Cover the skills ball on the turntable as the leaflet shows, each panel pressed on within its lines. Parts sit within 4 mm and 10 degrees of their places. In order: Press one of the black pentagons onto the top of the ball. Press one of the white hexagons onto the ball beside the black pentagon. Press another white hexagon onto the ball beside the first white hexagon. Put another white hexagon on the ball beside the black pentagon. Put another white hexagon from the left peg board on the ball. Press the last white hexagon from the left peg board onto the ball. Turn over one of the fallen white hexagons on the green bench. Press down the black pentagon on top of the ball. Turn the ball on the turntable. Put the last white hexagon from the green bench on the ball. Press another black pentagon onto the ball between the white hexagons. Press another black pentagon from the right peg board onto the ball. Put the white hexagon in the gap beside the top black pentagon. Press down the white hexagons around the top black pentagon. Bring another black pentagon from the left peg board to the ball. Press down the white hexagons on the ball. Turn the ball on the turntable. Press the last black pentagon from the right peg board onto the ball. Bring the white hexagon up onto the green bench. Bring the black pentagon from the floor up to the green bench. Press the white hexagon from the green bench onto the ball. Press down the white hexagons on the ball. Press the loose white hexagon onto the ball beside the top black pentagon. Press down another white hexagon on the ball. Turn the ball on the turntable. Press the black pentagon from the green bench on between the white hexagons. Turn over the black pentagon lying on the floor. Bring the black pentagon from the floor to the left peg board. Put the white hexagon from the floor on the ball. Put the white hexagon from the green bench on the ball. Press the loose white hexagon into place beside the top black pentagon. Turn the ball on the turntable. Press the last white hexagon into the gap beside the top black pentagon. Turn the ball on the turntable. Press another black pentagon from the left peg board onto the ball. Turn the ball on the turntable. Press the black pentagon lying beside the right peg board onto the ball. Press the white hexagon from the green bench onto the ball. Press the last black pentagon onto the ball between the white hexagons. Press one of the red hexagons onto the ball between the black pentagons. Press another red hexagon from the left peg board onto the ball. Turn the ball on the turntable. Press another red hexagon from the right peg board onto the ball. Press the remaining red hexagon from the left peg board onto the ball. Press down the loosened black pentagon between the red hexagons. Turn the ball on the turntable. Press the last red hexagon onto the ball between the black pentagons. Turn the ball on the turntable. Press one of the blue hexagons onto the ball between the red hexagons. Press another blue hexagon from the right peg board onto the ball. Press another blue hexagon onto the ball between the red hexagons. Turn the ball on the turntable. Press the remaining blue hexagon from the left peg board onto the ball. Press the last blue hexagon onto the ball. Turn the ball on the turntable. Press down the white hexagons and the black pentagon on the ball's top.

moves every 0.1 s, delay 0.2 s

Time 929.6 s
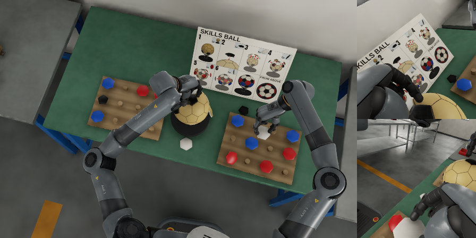C571 R587840352500591458400500501020t516522623i526572625m506545565r487543558e619778291 L518823381515597480434494425017t517477624i526430625m506456575r487460567e434811314

L483480500500496498500t500503500i500498500
L471480500499493497500t500509500i501492500
L460483500499492496500t500514500i501487500
L451488500499491496500t500513500i501487500
L446493500499491497500i501492500
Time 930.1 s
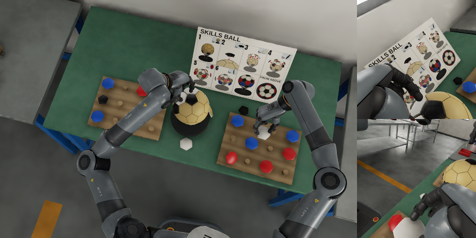C571 R587840352499591458400500501020t516522623i526572625m506545565r487543558e619778291 L508813381520596481440497420025t517482624i526425625m506456575r487460567e430808312

L445497499499492497500
L445501499499492496500e470497473
L445506500498492496500e473499472
L446510499498491497500
L452514499499491497500
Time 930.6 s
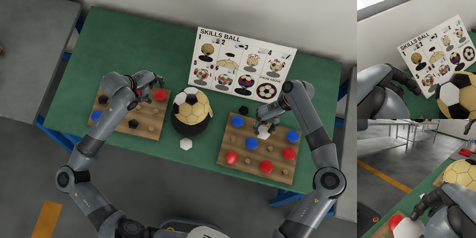C571 R587840352500591458400500501020t516522623i526572625m506545565r487543558e619778291 L478811381530594484454499411041t517493624i527415625m506456575r487460567e413808299

L460517498499492497500
L472520497499492497500
L483520497499493497500
L494517498499496498500
L500512499500498499500
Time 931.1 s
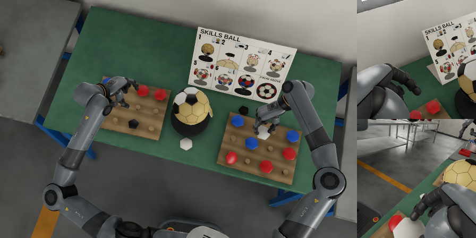C571 R587840352500591458400500501020t516522623i526572625m506545565r487543558e619778291 L457820380539591487469500405041t517493624i527415625m506456575r487460567e403810285

L502507499500499500500
hold
hold
L500500500
hold
Re504508498
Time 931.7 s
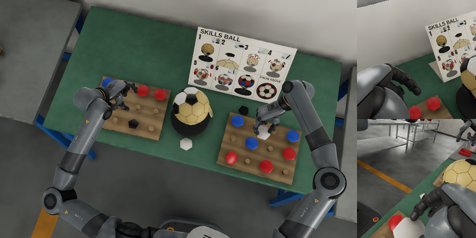C571 R587840352500591458400500501020t516522623i526572625m506545565r487543558e619778291 L457825380541591488472500404041t517493624i527415625m506456575r487460567e402813282

Re507515497
Re507519498
Re506520498
Re505521498
Re504522498
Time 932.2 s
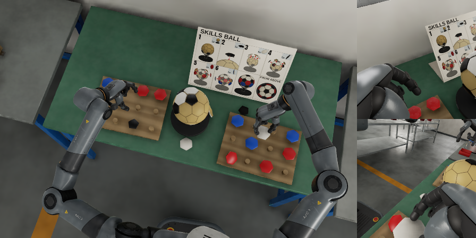C571 R587840352500591458400500501020t516522623i526572625m506545565r487543558e621783290 L457825380541591488472500404041t517493624i527415625m506456575r487460567e402813282

Re502523498 Le500500500
Re500524499
Re499523498
Re497522500
Re496520500
